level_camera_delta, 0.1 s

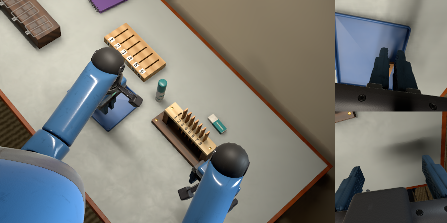R 242 1193 384, 0 100 0, 63 0 -78, 94. L -13 1282 652, 0 100 0, -69 0 -72, 13. Camera 2132, 11 89 45, 99 -12 0

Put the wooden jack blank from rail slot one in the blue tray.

R500500500 L508527493500500499497
